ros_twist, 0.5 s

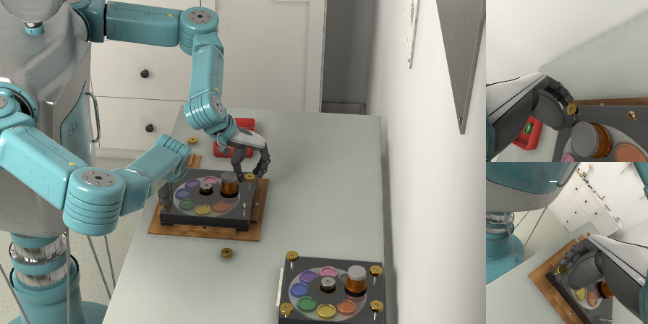R 349 -74 61, 0 -1 -100, -23 97 -1, 16, tips 15 31 124, 24 63 125, 7 62 125. L 521 51 64, 0 0 -100, -79 -61 0, 28, tips 15 -25 124, 23 -68 125, 6 -68 125. Base. Camera 690 -1465 1150, -10 82 -57, 99 12 -1

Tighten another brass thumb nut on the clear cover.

right_twist: {linear: {x: -0.001, y: -0.001, z: 0.000}, angular: {x: 0.01, y: 0.00, z: -1.35}}
right_gripper: {position: 0.002}
right_thumb: {thumb_x: 0.000, thumb_y: 0.000, thumb_z: 0.000}
right_index: {index_x: 0.000, index_y: 0.000, index_z: 0.000}
right_middle: {middle_x: 0.000, middle_y: 0.000, middle_z: 0.000}
left_twist: {linear: {x: -0.002, y: 0.001, z: -0.002}, angular: {x: -0.01, y: 0.00, z: 1.37}}
left_gripper: {position: 0.028}
left_thumb: {thumb_x: 0.000, thumb_y: -0.002, thumb_z: 0.000}
left_index: {index_x: 0.000, index_y: -0.002, index_z: 0.000}
left_middle: {middle_x: 0.000, middle_y: 0.000, middle_z: 0.000}
cmd_vel: {linear: {x: 0.000, y: 0.000}, angular: {z: 0.000}}
